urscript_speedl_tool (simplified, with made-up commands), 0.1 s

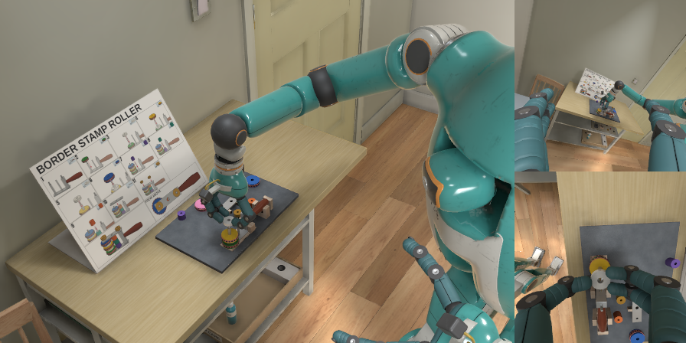R -110 916 982, -8 100 -5, -81 -4 58, 18, tips 0 -19 129, 12 15 131, -12 17 131. L 124 601 501, -69 7 72, 63 -43 65, 126, tips 0 75 145, 12 -74 147, -12 -74 147. Base. Camera 993, -3 62 78, 100 5 0

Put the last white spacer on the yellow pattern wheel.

right: speedl(in_tool([0.000, 0.000, 0.000, 0.00, 0.00, 0.00]), a=5)
right: rq_move(249)
right: set_thumb([0.000, 0.000, 0.000])
right: set_index([0.000, 0.000, 0.000])
right: set_middle([0.000, 0.000, 0.000])
left: speedl(in_tool([0.000, 0.000, 0.000, 0.00, 0.00, 0.00]), a=5)
left: rq_move(0)
left: set_thumb([0.000, 0.000, 0.000])
left: set_index([0.000, 0.000, 0.000])
left: set_middle([0.000, 0.000, 0.000])
set_base([0.000, 0.000, 0.00])
